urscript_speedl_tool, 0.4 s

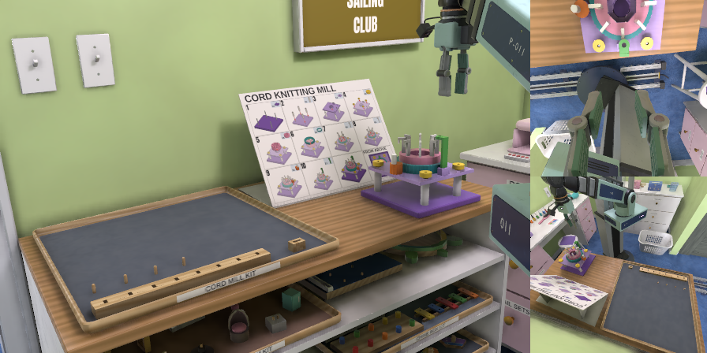R 391 142 1083, 0 100 0, 88 0 48, 36. Base. Camera 421, -1 28 96, 100 5 0

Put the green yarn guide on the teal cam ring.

speedl(in_tool([-0.001, 0.000, -0.002, 0.00, 0.00, 0.00]), a=5)
rq_move(160)
set_base([0.000, 0.000, 0.000])
